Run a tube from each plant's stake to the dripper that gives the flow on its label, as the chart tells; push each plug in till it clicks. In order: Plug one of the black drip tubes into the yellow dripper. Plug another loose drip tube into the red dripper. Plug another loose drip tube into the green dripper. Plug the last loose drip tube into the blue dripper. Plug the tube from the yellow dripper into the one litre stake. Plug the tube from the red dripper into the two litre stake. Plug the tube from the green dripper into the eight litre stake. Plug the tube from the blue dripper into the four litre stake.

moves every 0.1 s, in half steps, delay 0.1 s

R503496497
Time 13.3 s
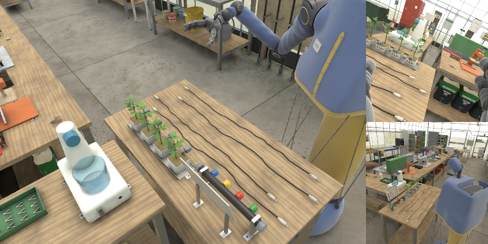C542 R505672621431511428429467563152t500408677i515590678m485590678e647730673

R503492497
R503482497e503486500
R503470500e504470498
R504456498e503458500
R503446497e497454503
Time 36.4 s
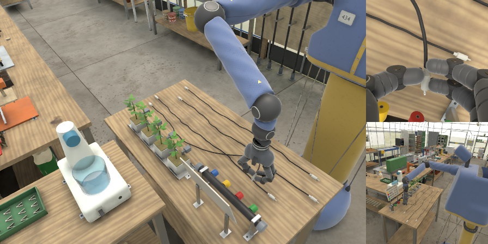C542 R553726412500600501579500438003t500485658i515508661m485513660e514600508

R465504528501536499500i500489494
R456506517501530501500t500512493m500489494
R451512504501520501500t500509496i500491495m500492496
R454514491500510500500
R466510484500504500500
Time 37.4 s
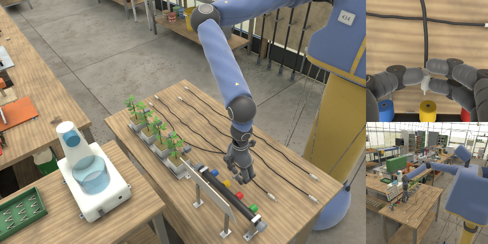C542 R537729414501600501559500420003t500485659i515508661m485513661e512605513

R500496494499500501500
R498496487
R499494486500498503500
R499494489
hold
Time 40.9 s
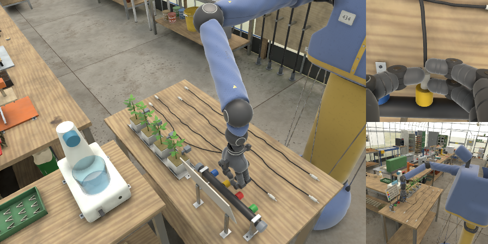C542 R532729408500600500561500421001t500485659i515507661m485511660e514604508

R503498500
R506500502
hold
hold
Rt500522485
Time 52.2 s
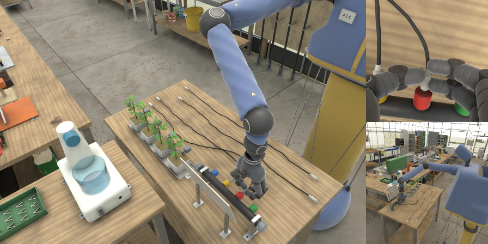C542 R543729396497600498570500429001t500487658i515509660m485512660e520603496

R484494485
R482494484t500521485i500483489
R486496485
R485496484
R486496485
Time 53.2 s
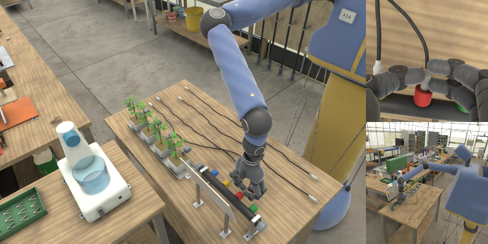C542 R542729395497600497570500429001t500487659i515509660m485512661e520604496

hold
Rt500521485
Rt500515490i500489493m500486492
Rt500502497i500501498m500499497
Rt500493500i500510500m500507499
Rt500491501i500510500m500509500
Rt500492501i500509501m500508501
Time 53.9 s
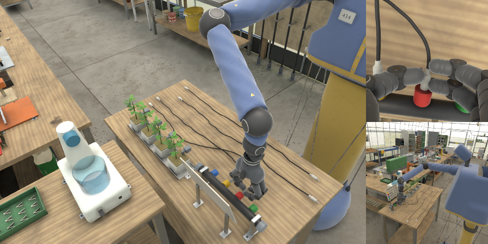C542 R543729395497600498570500429010t500483658i515515659m485515659e520604496

Rt500496500i500504500m500504500
Rt500500499i500501500m500501500
R503494503t500498500i500502500m500503500
R510474506t500490501i500510500m500510500e497482503
R519452512500498500500
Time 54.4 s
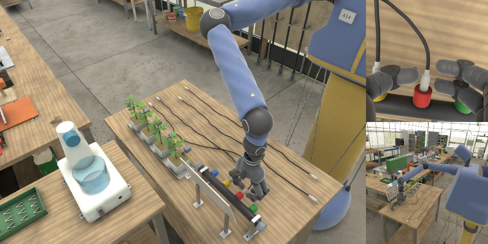C542 R543728395497600498570500429023t500476658i515522660m485522660e520602497

R532442521501486501500t500494500
R546446530503474500500
R556458531503466500500
R560474529503464500500
R560486516503462500500e504482490
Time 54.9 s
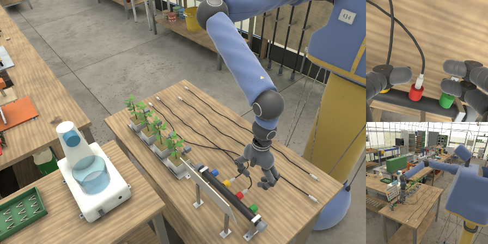C542 R553716402497600497583501444040t500468659i515531660m485531660e518593500

R561490506504462498500e510486480
R561492498504464498500e515490474
R562496496501464499500e517494472
R556494494501464499500
R556492491501464499500
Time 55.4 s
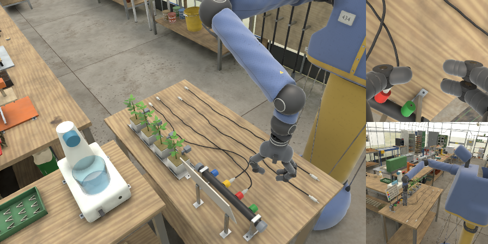C542 R568714403498600498597502475040t500468659i515531660m485531660e522589493

R558502492503462500500
R555498490500462500500
R555500490500464500500
R555502490501464499500
R557506490501464499500
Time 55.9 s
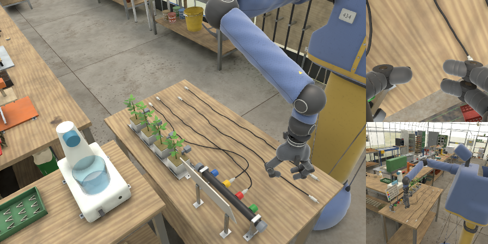C542 R582714401499600499600501509040t500468659i515531660m485531660e527588485

R556510488501464499500
R557514490500464500500e533500460
R557518490500464500500
R559528488501464499500
R556534488501464499500
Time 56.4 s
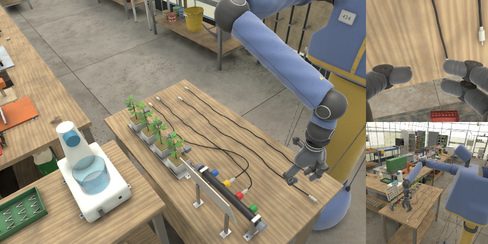C542 R597719398500600500591501541040t500468659i515531660m485531660e535589474

R555546490500466500500
R552550490500472500500
R541548493500484500500
R529538494
R518522498
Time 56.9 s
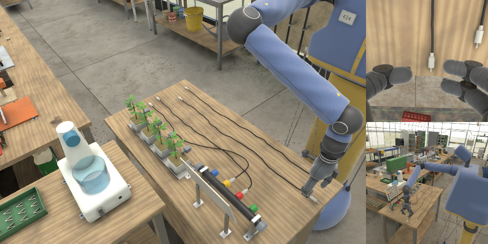C542 R609731395500600501579500561040t500468659i515531660m485531660e543597466

hold
hold
hold
R500518506t500506500i500496500m500496500
R499536510500498500500t500507500i500495500m500495500
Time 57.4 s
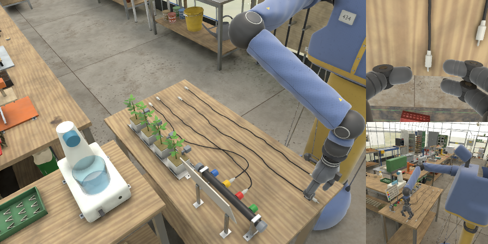C542 R610733395500600500579500561040t500468659i515531660m485531660e543598466

R499548513i500495500m500495500e501532501
R499550510499498501500i500495500m500495500e503530500
R502546507t500501500i500495500m500495500
R503542505t500502500i500496500m500496500
R499524501t500498500i500499500m500499500
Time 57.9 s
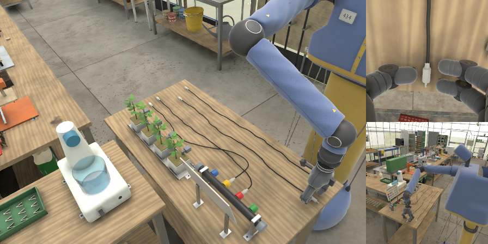C542 R610746397500600500578500563025t500475659i515523660m485523660e544606466

R500520503t500502498i500498499m500498499
Rt500502500i500499500m500499500
R504502501t500504499i500497499m500497499
Rt500507497i500494498m500494498
Rt500511495i500491496m500490496
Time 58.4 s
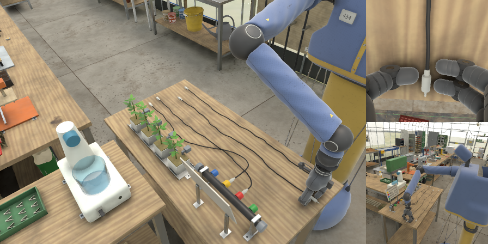C542 R610749398500600500578500562020t500478658i515520659m485520659e544608466

Ri500492497
R503490500t500506498i500493498m500493498
R503480500t500505498m500494499
R503474500t500506498i500494499m500493499
R503472500t500507498i500494499m500493498
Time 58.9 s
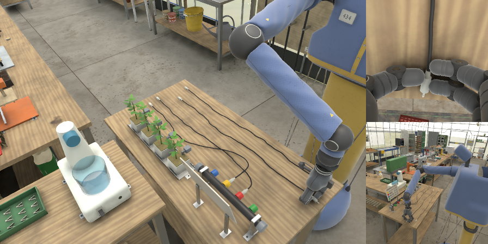C542 R610747398500600500578500562005t500486655i515512657m485513658e544606466

R503466500t500508497i500493498m500492497
R501464499t500509496i500493497m500491496
R501474499t500509496i500493497
Ri500493497
Rt500508496m500491497
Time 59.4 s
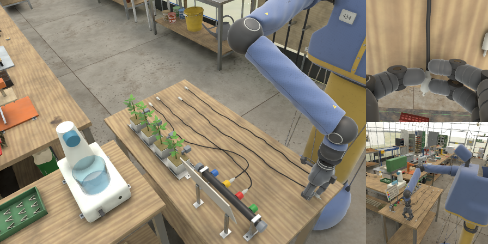C542 R610740398500600500578500562003t500486657i515511659m485513659e543602467

Rt500505498i500496498m500494498
R501496501t500504499i500497499m500495499
R497482500500506500500
R490468499500514500500m500494498e491482508
R480460498500524500500i500496498e485478514
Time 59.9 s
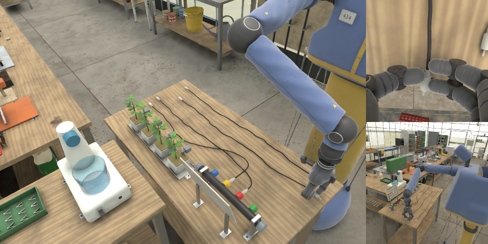C542 R609738397500600500580500560004t500486658i515511660m485513660e542600467

R476458497500532500500
R470462498500536500500
R469470499500536500500t500506497i500495498m500494497
R469474496500536500500t500507496i500494497m500493496
R466480496501536501500t500505497i500496498m500494497
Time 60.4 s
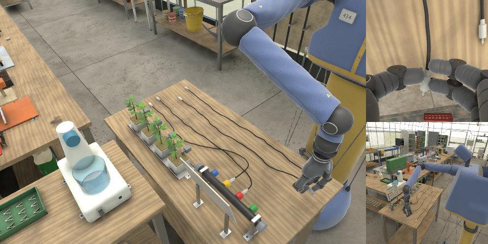C542 R601729397500600499594500534003t500486658i515511660m485513661e536597473

R466486496501538501500t500506497i500496498
R466486496500538500500t500507496i500495497m500493496
R466490496499536501500t500506497m500494497
R466492496499536501500t500505498i500496498e488502513
R466494496500536500500t500506497i500495497m500493497
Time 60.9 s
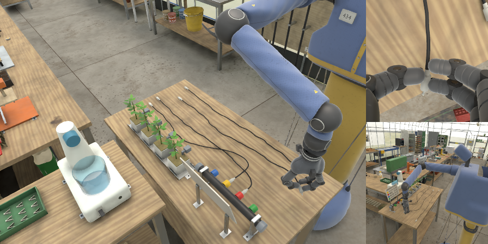C542 R592726396500600500600500504003t500486658i515511660m485512660e533598478

R466494496500536500500
R466498496500536500500t500505497i500496498m500494497
R464498495500536503500t500506497
R464498495500536503500
R464498492500538500500i500495497
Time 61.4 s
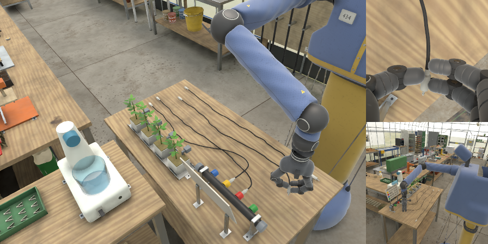C542 R581725395499600500595501467003t500486658i515511660m485512661e529601483

R463500491500538500500
R461502490499536501500
R458502487499536501500i500496498e495510509
R455504481499536501500e498510506
R452506476499530501500e501512499
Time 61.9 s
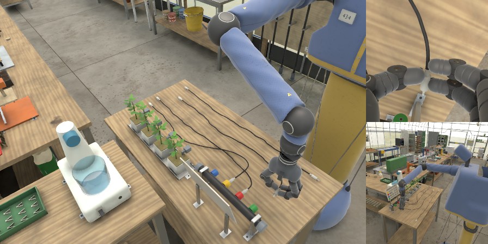C542 R571726393499600500580500440003t500486658i515511660m485512661e527604485

R453510474500522500500
R457510473500512500500
R467508476
R484506485i500495497
hold
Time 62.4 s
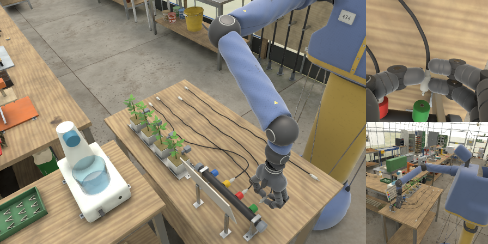C542 R559729386500600500569500427003t500486658i515511660m485512661e528606484

R503498500499500501500i500496498
hold
hold
R498496496
R497494492
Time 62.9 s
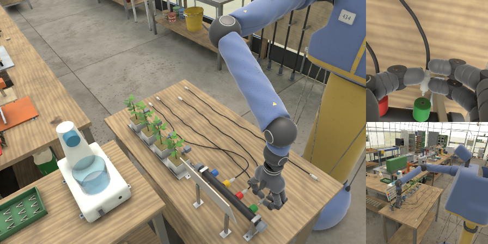C542 R559729385499600499569500427003t500486658i515511660m485512661e528606484

R494494489
R494496492
R494496495499500501500
R496496496
R497498495
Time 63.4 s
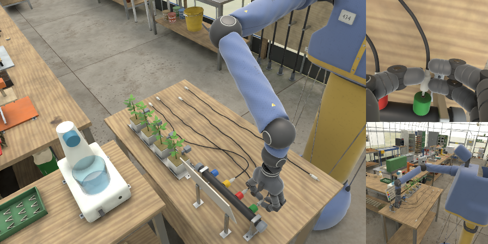C542 R556729383499600499569500427003t500486658i515511660m485512661e528606484

R497498495
hold
Rt500507497i500495497m500493497
Rt500508496i500494497m500492496
Rt500509495i500493496m500491495
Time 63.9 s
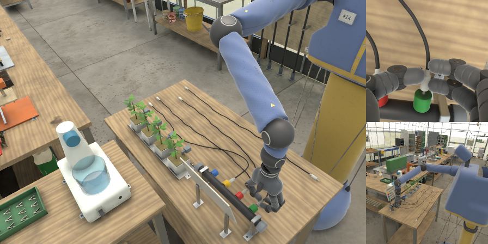C542 R556729383499600499569500427003t500486659i515511660m485512661e529606483

Rt500512493i500490495m500488494
R500496497t500518488i500485491m500483490
R498496496t500521485i500483489m500481488
R495496493t500522485m500480488
R491496489
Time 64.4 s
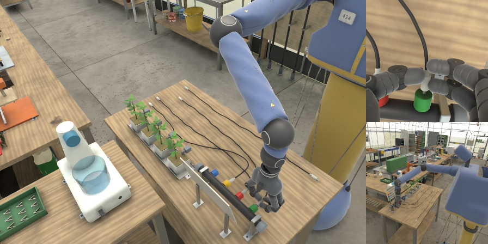C542 R555729383499600499569500427001t500486659i515508660m485512660e529606483

R488496487i500484490
R486496485
R483496483
R483494483
R488494487
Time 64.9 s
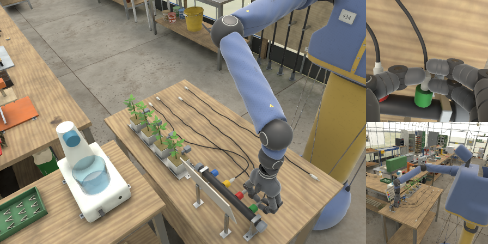C542 R554729381499600499569500427001t500487659i515508660m485512661e530606482

hold
R494494492
R498496496
R503496500
R506496502
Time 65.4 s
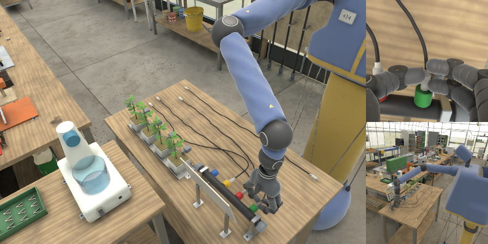C542 R554729381498600499568500427001t500487659i515508660m485512661e529606483

R509496502
hold
hold
Rt500520486i500486490m500482489
Rt500509493i500496495m500492494
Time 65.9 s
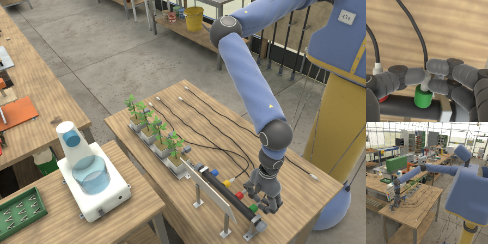C542 R554729381498600499568500427001t500487659i515508660m485512661e529606483

R507498501t500496499i500508499m500504498
Rt500492501i500511500m500508500e504500496
Rt500491501i500511501m500509501
Ri500506501m500506501
Rt500498499m500502500
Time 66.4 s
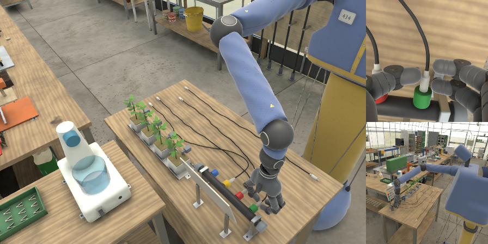C542 R554728382499600499569500427016t500480659i515518660m485518660e529605483

hold
R506484502t500494500i500507500m500507500e502480494
R513462509t500490501i500510500m500510500e500450494
R527444518500492500500e494438500
R544440531500480500500t500496500
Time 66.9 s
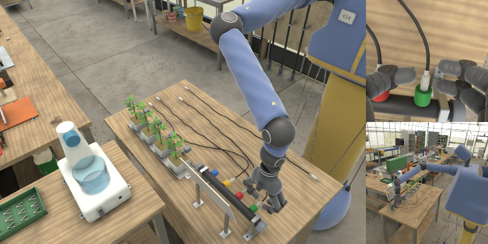C542 R555725382498600499569500427031t500472659i515526660m485526660e529600482

R555448538500470500500
R560466540500464500500
R559484539501462499500
R559490536503462500500
R557494532501464501500
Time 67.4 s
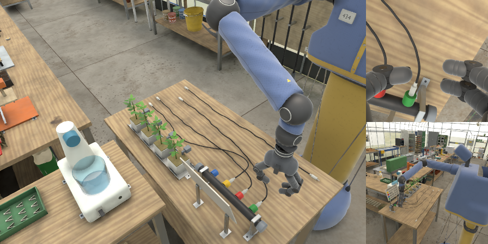C542 R568715392498600497585500448040t500468659i515530660m485530660e526590487

R557494532500464500500e500484500
R556496531500464500500
R554496529500462500500
R554500529501462501500
R550496528501464501500
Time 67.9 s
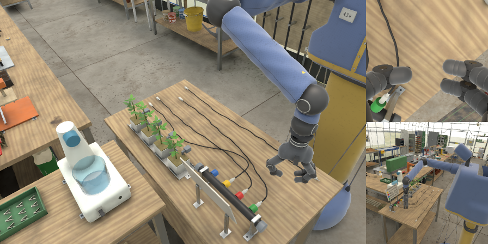C542 R584714401498600497599501483040t500468659i515530660m485530660e527585486

R553498528501464499500
R553502528501462499500
R553504528503462500500e515492484
R554506527501462501500e519492479
R555512528503464500500
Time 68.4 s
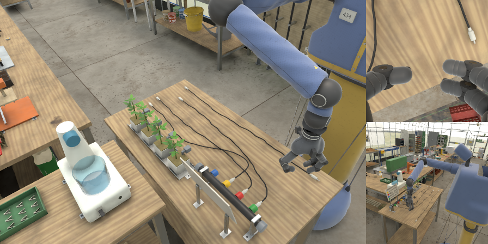C542 R597715409499600497598502518040t500468659i515530660m485530660e530583482

R554516529503464500500e506524487
R556526531503464500500e509538484
R558534531503462500500e513534479
R558542531503464500500e521534473
R554548529503470500500e521532473
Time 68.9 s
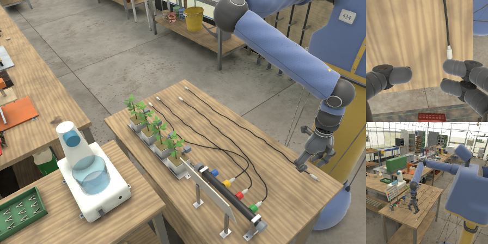C542 R611722417499600499587501550040t500468659i515530660m485530660e534590476

R548552527501478499500
R537544519500490500500
R523532513
hold
hold
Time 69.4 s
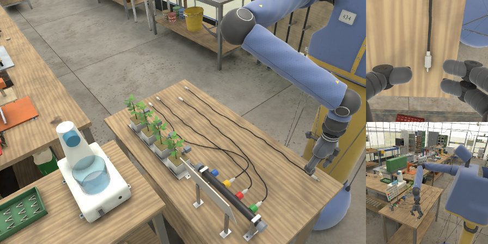C542 R620733422499600500580501560040t500468659i515530660m485530660e537597472

hold
R503498500
R501508501t500508500i500495500m500495500
R502526504500498500500
R500542506500496500500i500495500m500495500
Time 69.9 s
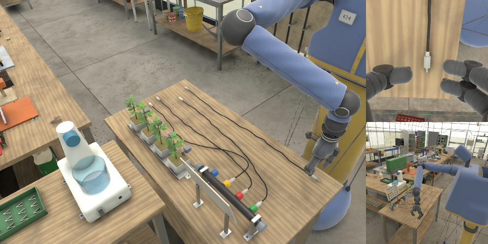C542 R620734422499600500580501560033t500472659i515528660m485528660e537599472

R499550507501496499500i500495500m500495500
R499548504i500495500m500495500
R499542504500498500500t500501500
R502532504t500499499i500498499m500499499e504518498
R503522500t500504497i500496498m500496498e504514498
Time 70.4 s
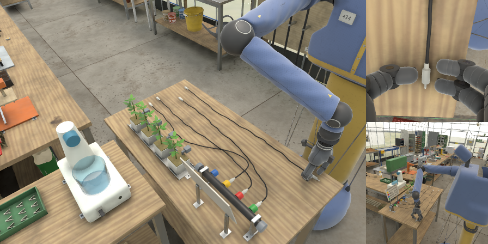C542 R619746424500600501578499562023t500476659i515522660m485522660e537607473

R503514500t500501499i500498499m500498499e503512500
Rt500504499i500496499m500496499
Rt500499502i500502502m500502502
Rt500502502i500498502m500498502
R503500500t500503502i500497502m500497502
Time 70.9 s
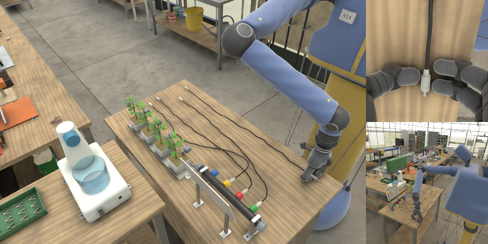C542 R619749424500600500578500563016t500479658i515518659m485518659e538609472

Rt500504501i500496501m500496501
Rt500504500i500495500m500495500
Rt500504500i500495500m500495500
Rt500499500i500495500m500500501
Ri500495500m500501500
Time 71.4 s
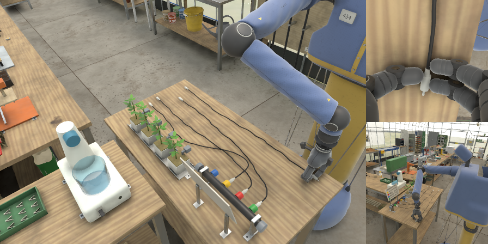C542 R619749424500600500578500563007t500484658i515512660m485514660e538609472

Ri500495500
Ri500495500
Ri500495500
Ri500495500
Ri500495500
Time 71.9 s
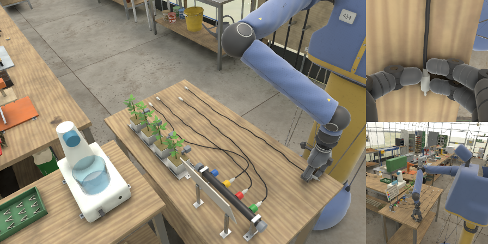C542 R619749424500600500578500563007t500482658i515507660m485515660e538609472

Rt500501500i500499500
Rt500505498i500497498m500496499
Rt500510496i500494496m500493497
Rt500512494i500491495m500490496
Rt500512494
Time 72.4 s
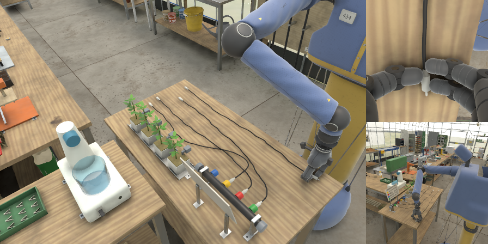C542 R619749424500600500578500563004t500484657i515507659m485514659e538609472

R501494499i500490495
R501486499
R503476500t500509495i500491495
R504470501t500508496i500493496m500492496
R503466500
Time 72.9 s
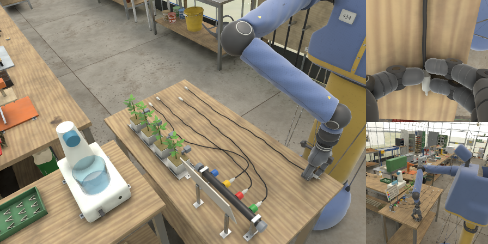C542 R619746424500600500578500563003t500485657i515506660m485514660e538607472

R501464499
R501474499t500508496
hold
hold
hold
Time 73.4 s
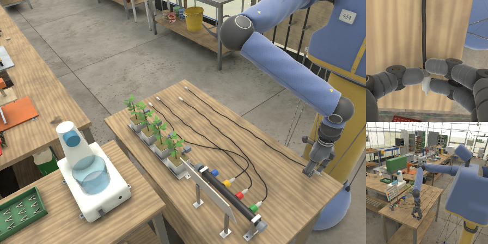C542 R619740424500600500578500563003t500485658i515507660m485514660e537603473

hold
R489478501500508500500
R472458504500516500500
R454450507500524500500
R442452508500532503500
R438460509501536501500
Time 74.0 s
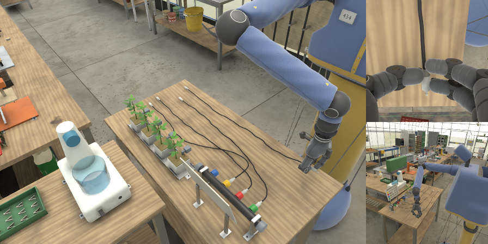C542 R612733425500600500586500552003t500485658i515507660m485514660e530597481

R440468508500538500500e460476551
R438478506500540500500
R440484508500540503500i500492496
R442490508500538503500
R442490508499538501500t500509496
